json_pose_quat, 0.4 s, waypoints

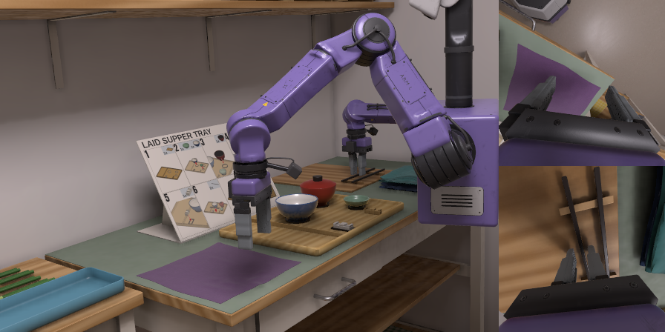R 420 -576 833, -1 0 -100, -94 35 1, 24. L 418 422 923, 0 0 -100, 0 100 0, 94. Base. Camera -33 1514 1304, 38 -91 -20, -93 -37 -7
{"right": {"position": [0.420, -0.576, 0.833], "rotation": [0.005, 0.569, -0.822, -0.002], "gripper": 0.024}, "left": {"position": [0.418, 0.422, 0.923], "rotation": [0.000, 0.000, 1.000, 0.000], "gripper": 0.094}, "base": [0.000, 0.000, 0.000]}

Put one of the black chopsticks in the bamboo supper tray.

{"right": {"position": [0.421, -0.577, 0.827], "rotation": [0.003, 0.569, -0.823, -0.001]}, "left": {"position": [0.418, 0.423, 0.923]}}
